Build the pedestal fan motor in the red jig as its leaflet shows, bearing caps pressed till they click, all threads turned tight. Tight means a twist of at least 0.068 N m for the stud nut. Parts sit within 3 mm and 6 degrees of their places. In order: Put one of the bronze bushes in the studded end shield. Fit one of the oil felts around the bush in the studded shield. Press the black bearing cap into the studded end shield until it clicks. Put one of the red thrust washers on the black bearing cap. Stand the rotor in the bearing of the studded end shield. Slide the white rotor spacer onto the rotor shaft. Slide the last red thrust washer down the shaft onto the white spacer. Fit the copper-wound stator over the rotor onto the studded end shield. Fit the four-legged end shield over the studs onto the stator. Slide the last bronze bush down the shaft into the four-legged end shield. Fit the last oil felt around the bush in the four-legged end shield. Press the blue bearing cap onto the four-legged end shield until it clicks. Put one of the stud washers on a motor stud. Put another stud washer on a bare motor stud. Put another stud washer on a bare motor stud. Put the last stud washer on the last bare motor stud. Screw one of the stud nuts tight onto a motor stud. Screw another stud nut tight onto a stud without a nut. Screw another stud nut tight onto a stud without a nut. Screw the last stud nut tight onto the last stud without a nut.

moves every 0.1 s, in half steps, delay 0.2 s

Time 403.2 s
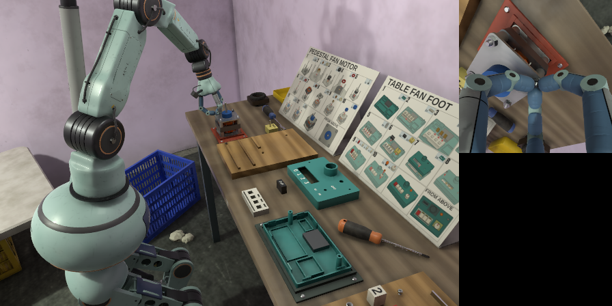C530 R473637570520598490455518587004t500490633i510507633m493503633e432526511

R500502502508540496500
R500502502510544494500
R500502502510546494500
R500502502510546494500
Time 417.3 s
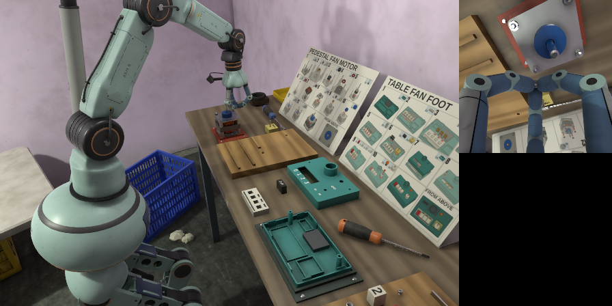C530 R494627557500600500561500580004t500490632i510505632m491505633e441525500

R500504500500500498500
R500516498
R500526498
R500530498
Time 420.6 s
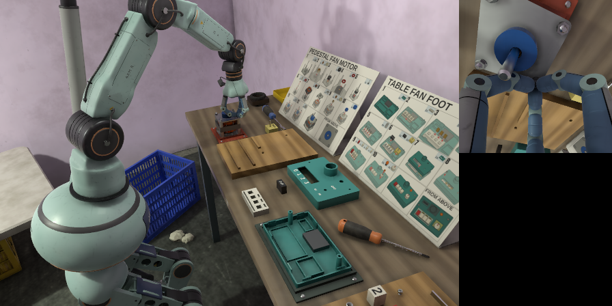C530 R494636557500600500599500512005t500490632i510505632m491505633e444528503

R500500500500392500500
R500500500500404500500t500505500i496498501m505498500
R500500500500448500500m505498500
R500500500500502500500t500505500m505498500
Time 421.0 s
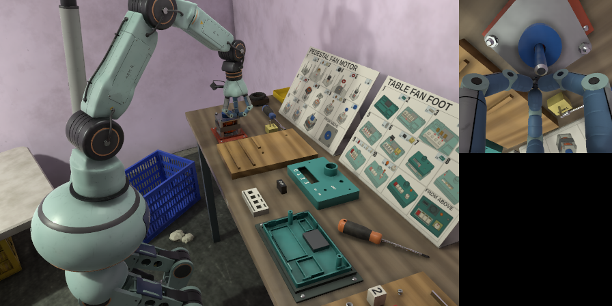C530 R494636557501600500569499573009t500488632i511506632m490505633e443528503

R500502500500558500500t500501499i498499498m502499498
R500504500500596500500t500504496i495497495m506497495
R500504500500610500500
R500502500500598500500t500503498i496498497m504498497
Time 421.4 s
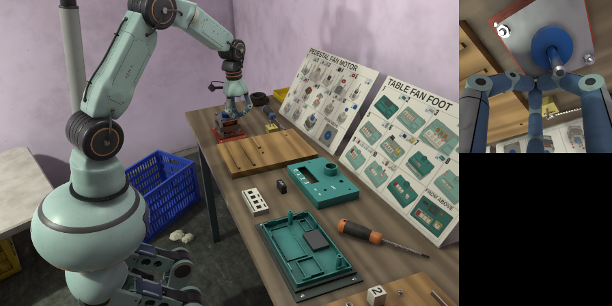C530 R494636557501600501572499569005t500490634i510505634m491505634e443528503

R500502500500552500500t500501500i499500500m501500500
R500502502500498500500t500498501i501501501m499501501
R500502500500444500500t500496501i504502501m497502501
R500502500500404500500
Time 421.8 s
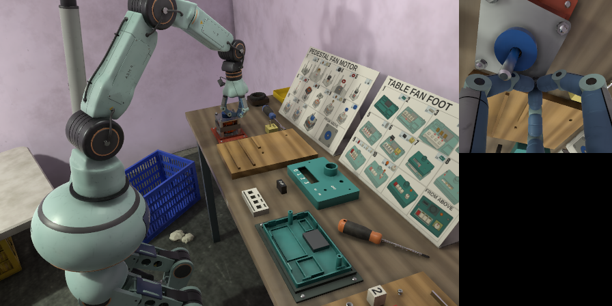C530 R494636557501600500599499512005t500489633i510505633m491505633e443528503

R500500500500390500500i503501500m497502500
R500500500500404500500t500507499i494497499m506497499
R500500500500448500500t500507499i494497499m506497499
R500500500500502500500t500507499i494497499m506497499
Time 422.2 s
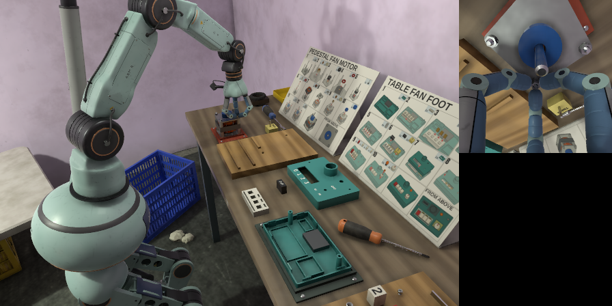C530 R494636557501600501575499566012t500486634i513507634m488507634e443528503

R500500502500558500500t500502498i497499498m503498497
R502502502500596500500t500504496i494497495m506496494
R502502502500608500500
R500502500500598500500t500503498i496498497m504498497
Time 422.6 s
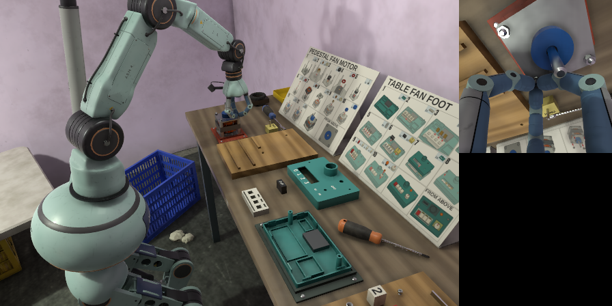C530 R494636557501600501579499562005t500490634i510505634m491506634e443528503

R500502500500550500500t500501500i499500500m501500500
R500502500500498500500t500499501i501501501m499501501
R500502500500444500500t500496501i503502501m496502501
R500502500500406500500t500496500i504503500
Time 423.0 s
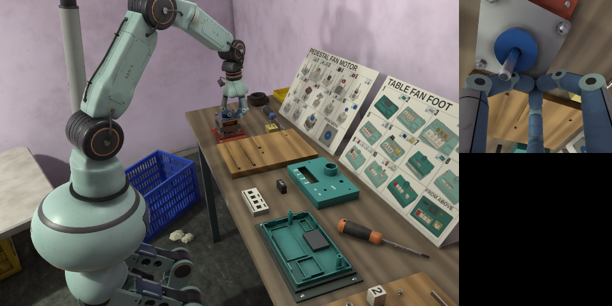C530 R494636557501600500599499512006t500489634i510505633m491505634e443528503

R500502500500390500500m497502500
R500500500500406500500t500507498i494497498m506496498
R500498500500450500500t500507499i494497499
R500500500500502500500t500506499
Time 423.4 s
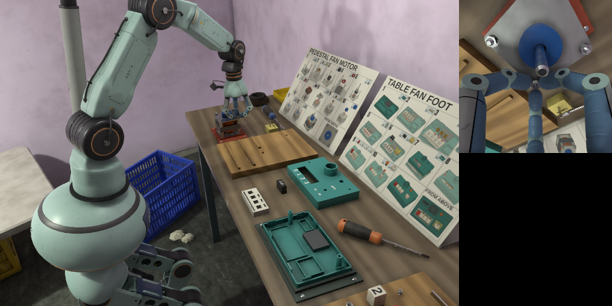C530 R494636557501600501569499573013t500485634i513507634m488507634e443528503

R500500502500556500500t500501498i498499498m502499498
R500502502500594500500t500504496i495497495m506497495
R500504500500608500500
R500502500500598500500t500503498i497499498m504498497
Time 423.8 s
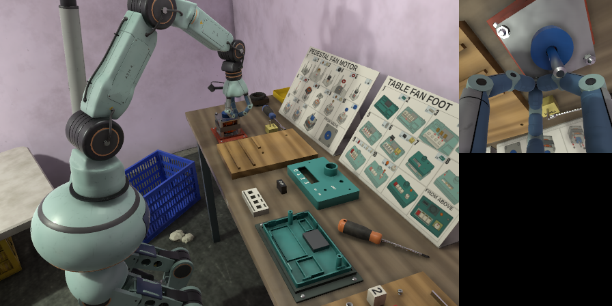C530 R494636557501600501579499562004t500490633i509505633m491505634e443528503

R500502500500552500500t500501500i499500500m501499500
R500502500500500500500t500498501i501501501m499501501
R500502500500444500500t500496501i503502501m497502501
R500502500500404500500
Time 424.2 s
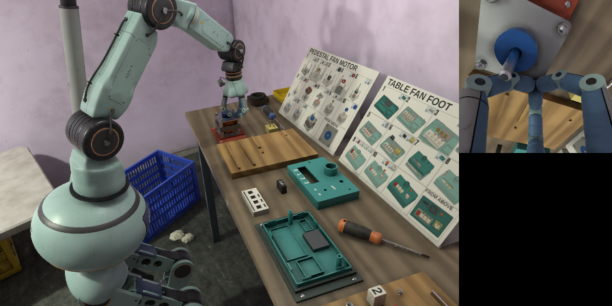C530 R494636557501600500599499512004t500490633i509505633m491505633e443528503

R500500502500390500500i503501500
R502500502500404500500t500506499i495497499m506496499
R502500500500450500500m506496499
R500500498500502500500t500506499m506496499
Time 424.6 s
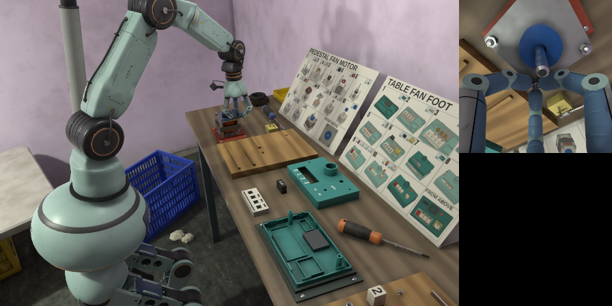C530 R494636557501600501575499566011t500486634i512507633m489507634e443528503

R500500500500556500500t500502498i498499498m503498497
R500502500500594500500t500504496i495497495m506496494
R500504500500610500500
R500502500500598500500t500503498i497498498m504498497
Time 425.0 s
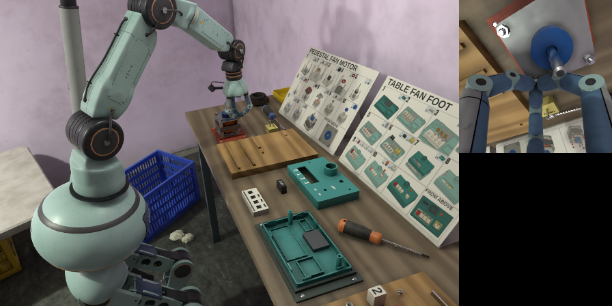C530 R494636557501600501572499569005t500490634i510505634m492505635e443528503

R500500500500550500500t500501500i499499500m501500500
R500500500500498500500t500498501i502501501m499501501
R500502502500444500500t500496501i504502501m497502501
R500502502500404500500t500495500m496503500
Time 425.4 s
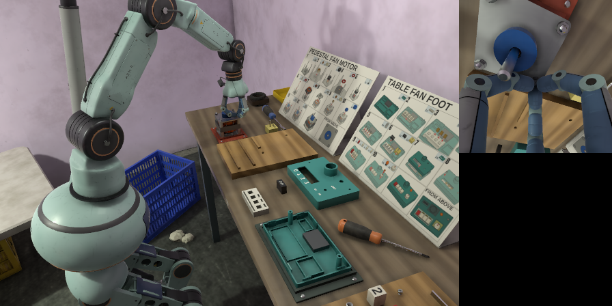C530 R494636557501600500599499513005t500489633i509505633m492505634e443528503

R500500500500392500500t500497500m497502500
R500500500500404500500t500507499i494497499m502499499
R500500500500448500500t500507499i494497499m502499499
R500500500500502500500t500506499i494497499
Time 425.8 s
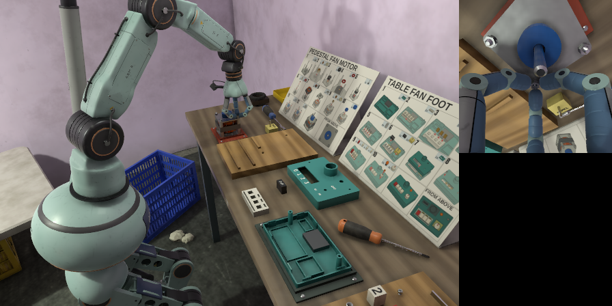C530 R494636557501600501575499566013t500485634i513507634m488507634e443528503

R502500500500556500500t500502498i498499498m502498498
R502502500500596500500t500504496i495496495m506496496
R502502500500608500500i494497495
R500500500500596500500t500505497
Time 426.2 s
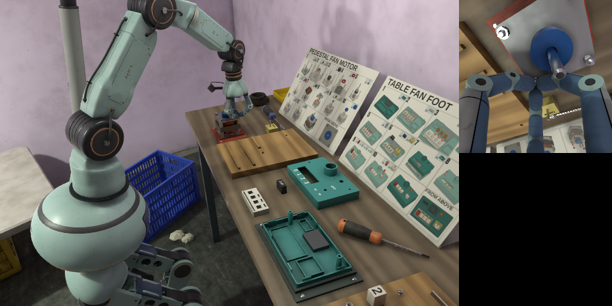C530 R494636557501600501573499569006t500490634i509505634m490506633e443528503

R500500500500554500500i492497495
R500500500500516500500t500506496i492497494m506496495
Ri491496494m507496495
Rt500507495i491496493
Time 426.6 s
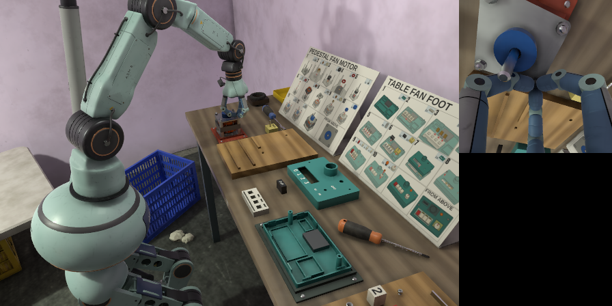C530 R494636557501600500599499510006t500489633i510505633m491506633e443528503

Rt500504497i494497496m505497497
R502502500500496500500t500501499i498499499m501499499
R502502500500480500500t500498500i501501500m499501500
R500502500500442500500t500497500i503502500m497502500
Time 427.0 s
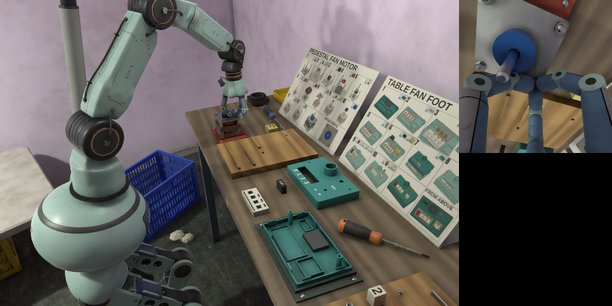C530 R494636557501600500599499511006t500489633i510505633m491505633e443528503

R500500500500406500500
R500500500500392500500m498501500
R500500500500404500500t500506499i495497499m504497500
R500500500500448500500i495497499m504497500
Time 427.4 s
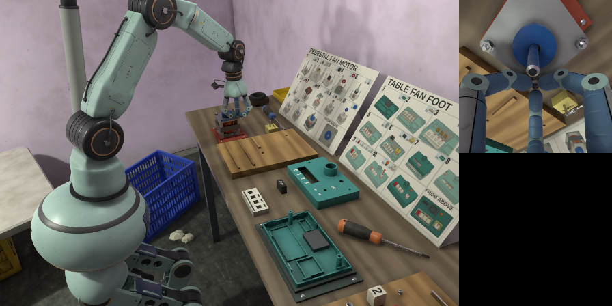C530 R494636557501600501581499558011t500486633i512506633m488507633e443528503

R500500500500502500500i495497500m504497500
R502500500500558500500t500501499i498499499m501500499
R502502502500596500500t500504497i494497496m505497496
R500502500500608500500i494498495
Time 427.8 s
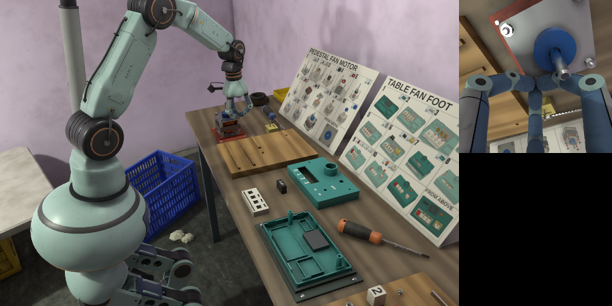C530 R494636557501600501573499569005t500490633i510505634m491505633e443527503

R500502500500598500500t500502498i496499497m503499498
R500502500500552502500t500501500i499500500m501500500
R500502500500498500500t500498500i502501500m499501500
R500502500500442500500t500496500i504502500m497502500
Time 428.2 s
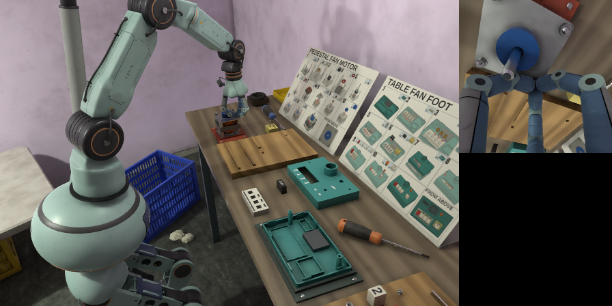C530 R494636557501600500599499513004t500490633i509505633m491505633e443528503

R500502500500406500500
R502500500500392500500
R500500500500406500500t500505500i495498500m504497500
R500500500500450500500i495498500m504497500
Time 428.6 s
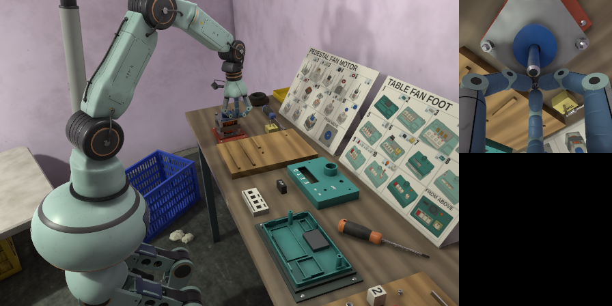C530 R494636557501600501582499558011t500486633i513506633m489507633e443528503

R500500500500500500500t500505500i495498500m504497500
R500500500500556500500t500501499i498499499m502499499
R500502502500596500500t500504496i494497495m505497495
R500502502500610500500
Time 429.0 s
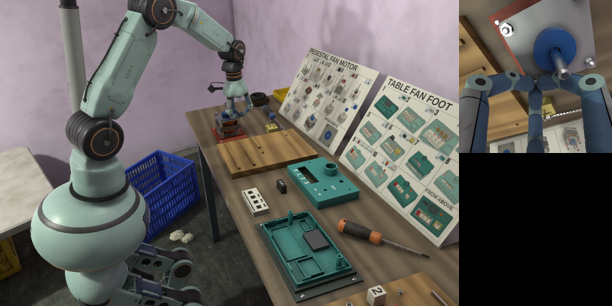C530 R494636557501600501566499575005t500490634i510505634m491505634e443528503

R500502500500594500500t500503498i497498497m503498497
R500500500500552500500t500501500i500499500m501500500
R502500500500498500500t500498501i502501501m499501501
R502500500500442500500t500496501i504502501m497502501
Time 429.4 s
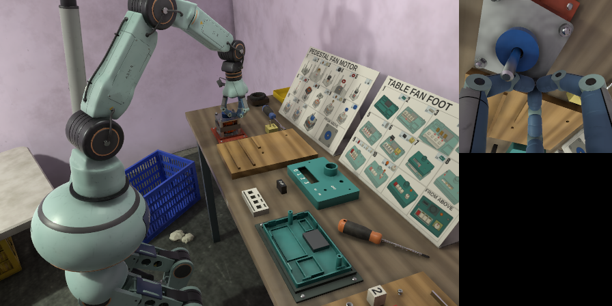C530 R494636557501600500599499513005t500490633i509505633m490505633e443528503

R500502500500404500500
R500502500500392500500t500498500m498502500
R500500500500406500500t500507499i494497499m506497499
R500500500500450500500t500507499i494497499m506497499
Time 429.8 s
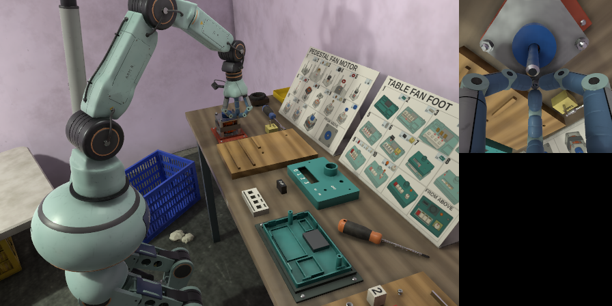C530 R494637557501600501575499567012t500486634i513507634m488506634e444528503

R500500500500502500500t500506499i494497499
R500500500500558500500t500502498i497498498m502499498
R500502502500594500500t500504496i494497495m505497495
R500502502500610500500
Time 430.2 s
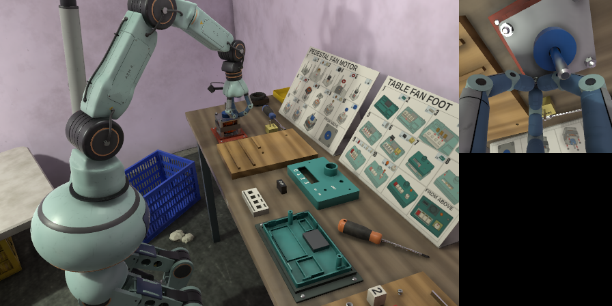C530 R494636557501600501566499575005t500490634i510506634m491505634e443528503

R500502500500596500500t500503498i496498497m504498497
R500502500500552500500t500501500i499500500m501500500
R502502500500498500500t500499501i502501501m499501501
R502502500500442500500t500496501i504502501m497502501
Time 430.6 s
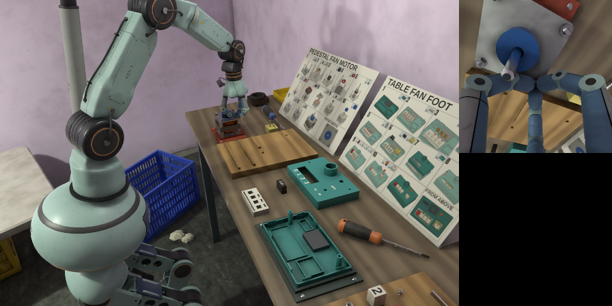C530 R494636557501600501599499513006t500489633i510505634m491505633e443528503

R500502500500406500500t500496500
R500500500500392500500m497502500
R500500500500404500500t500507498i493497498m506496498
R500500500500450500500t500507499i493496498m506496499
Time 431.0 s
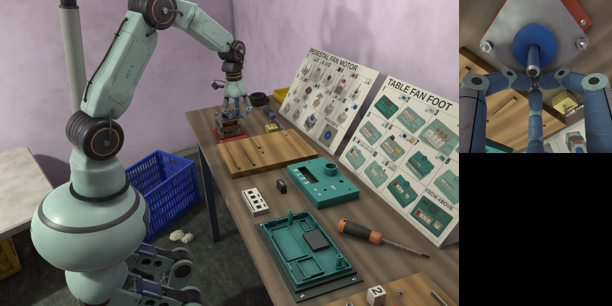C530 R494636557501600501575499566013t500485634i513507635m488507634e443528503

R500500500498502500500
R500500500500556500500t500501499i497498498m502499498
R500502500500596500500t500504496i494497495m505497495
R500504500500610500500
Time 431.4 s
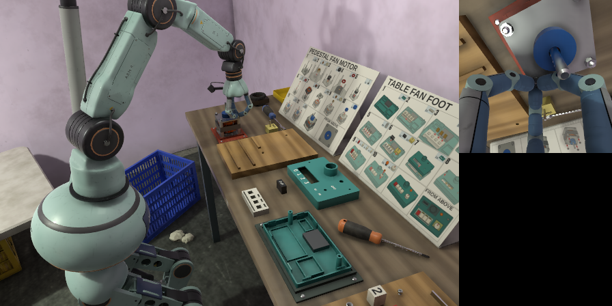C530 R494636557501600501566499575005t500490634i510505634m491505634e443528503

R500502500500594500500t500502498i496499497m503498497
R500502500500552500500t500501500i499500500m501500500
R500502500500498500500t500498501i501501501m498501501
R500502500500444500500t500496501i504502501m496502501
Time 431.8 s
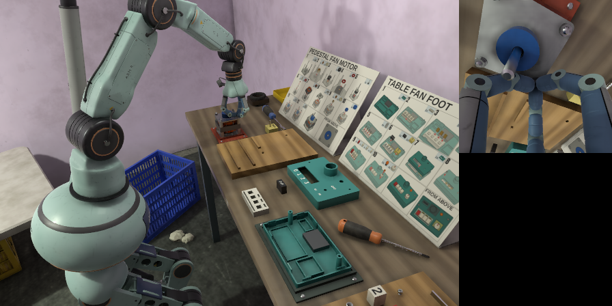C530 R494636557501600500599499514004t500490633i509505633m492505633e443528503

R500502500500406500500i504502501
R500502500500392500500
R500500500500404500500t500506499i494497499m505497499
R500498500500450500500i493497498
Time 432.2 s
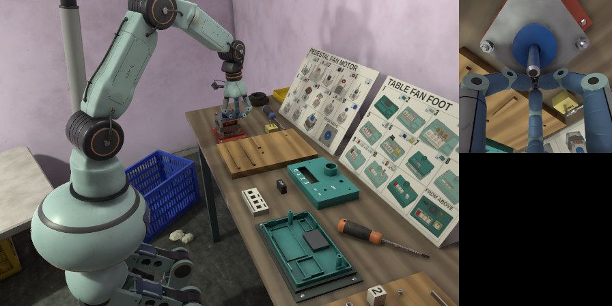C530 R494637557501600501582499558012t500486634i513506634m488507634e443528503

R502498502500500500500t500506499
R502500502500556500500t500502498i496498497m503498497
R500502500500596500500t500504496i494497495m505497495
R500502500500610500500
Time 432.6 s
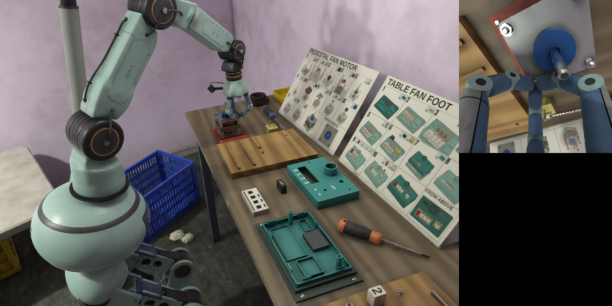C530 R494636557501600501573499569005t500490634i510505634m491505634e443528503

R500502500500596500500t500503498i496498497m503498497
R500500500500550500500t500501500i500499500m501500500
R500500500500498500500t500498501i502500501m499501501
R500502500500444500500t500496501i504502501m497502501
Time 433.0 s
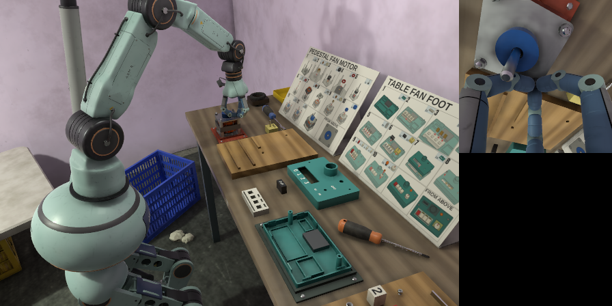C530 R494636557501600500599499512005t500490633i509505633m491504633e443528503

R500502500500406500500
R500500500500392500500t500497500m497502500
R502500500500404500500t500507499i494497499m506497499
R502500500500450500500t500507499m506497499
